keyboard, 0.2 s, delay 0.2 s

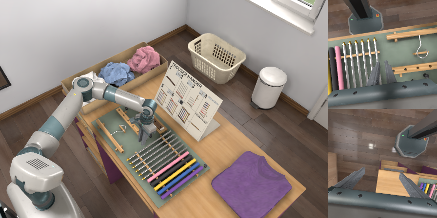R 120 1130 153, 0 100 0, -62 0 79, 128. L -123 1364 868, -19 97 -15, -62 0 78, 18. Base. Camera 1442, 0 78 63, 100 0 0

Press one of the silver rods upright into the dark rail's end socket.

L> f1 s1
